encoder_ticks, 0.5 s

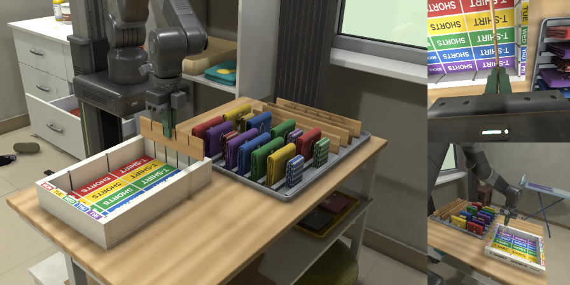R joints 21 49 73 0 58 -24, 569 -268 156, 0 0 -100, -5 100 0, 3. Torso joints 471. Base. Camera 1324 -944 638, -59 66 -45, 74 67 1
2290,2603,2877,2049,2713,1775,3,471,0,0,2048

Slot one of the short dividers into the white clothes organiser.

2421,2659,2764,2050,2765,1638,0,471,0,0,2048
